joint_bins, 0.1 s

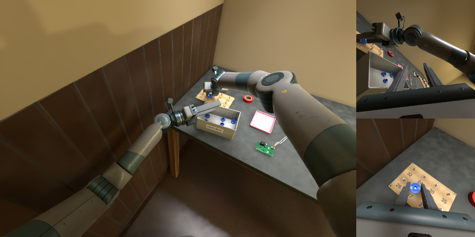R joints 81 16 -124 37 -93 31 -135, 934 -287 858, 58 -7 -81, -12 -99 0, 36. L joints 33 2 -42 78 99 -32 -9, 667 -225 1004, 30 -95 4, -44 -10 89, 55. Torso joints 789. Camera 136 -8 1513, 68 -6 -74, -9 -100 0

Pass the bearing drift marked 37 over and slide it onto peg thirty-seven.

126 127 129 125 129 128 126 51 128 128 128 128 128 128 128 109 128
